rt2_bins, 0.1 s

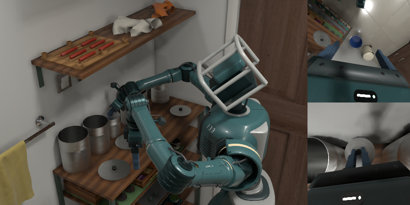R 593 -428 130, 58 -22 -79, -36 -93 0, 16. L 377 172 330, 0 0 -100, 0 100 0, 110. Base. Camera 224 1253 1176, 7 -86 -50, -100 -7 -2

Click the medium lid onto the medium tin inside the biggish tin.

0 127 129 134 128 126 128 255 128 128 128 128 128 128 0 128 128 128
